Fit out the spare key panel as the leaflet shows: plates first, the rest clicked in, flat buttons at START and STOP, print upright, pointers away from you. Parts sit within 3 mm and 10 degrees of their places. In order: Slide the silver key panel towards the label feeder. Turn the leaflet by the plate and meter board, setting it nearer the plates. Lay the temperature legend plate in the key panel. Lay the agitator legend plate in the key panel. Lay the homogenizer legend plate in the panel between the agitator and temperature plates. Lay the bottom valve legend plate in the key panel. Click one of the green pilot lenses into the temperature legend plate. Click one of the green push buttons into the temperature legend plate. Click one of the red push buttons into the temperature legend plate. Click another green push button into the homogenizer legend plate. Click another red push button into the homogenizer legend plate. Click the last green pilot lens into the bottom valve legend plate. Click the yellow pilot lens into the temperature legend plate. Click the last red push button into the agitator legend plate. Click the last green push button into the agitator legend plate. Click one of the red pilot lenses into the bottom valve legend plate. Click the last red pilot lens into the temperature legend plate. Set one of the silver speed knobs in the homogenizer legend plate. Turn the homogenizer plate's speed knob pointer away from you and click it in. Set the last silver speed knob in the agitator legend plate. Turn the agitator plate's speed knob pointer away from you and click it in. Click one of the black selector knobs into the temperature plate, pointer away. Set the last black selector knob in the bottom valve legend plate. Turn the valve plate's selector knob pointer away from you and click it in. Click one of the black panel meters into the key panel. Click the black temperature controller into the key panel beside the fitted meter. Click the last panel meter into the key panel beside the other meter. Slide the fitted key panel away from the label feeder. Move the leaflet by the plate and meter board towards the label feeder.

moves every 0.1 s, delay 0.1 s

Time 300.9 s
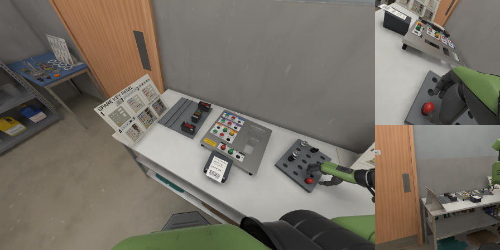C550 R655655297499600500446499584035t515522624i524572625m506572625r490540566e627561247

hold
hold
R499507500500506500500
R499513500500511499500
R499515499500512499500
R499513500500511499500t500505500i500496500m500496500
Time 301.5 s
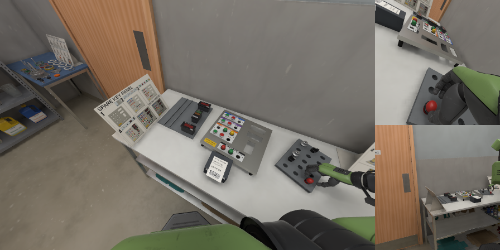C550 R655659297500600500457500590035t515522624i524572625m506572625r490540566e627563244

R499509500500509500500t500506500
R500505500500506500500i500496500m500495500
R500502500t500505500i500496500m500495500
Rt500504500i500496500m500495500
Rt500504500i500496500m500495500
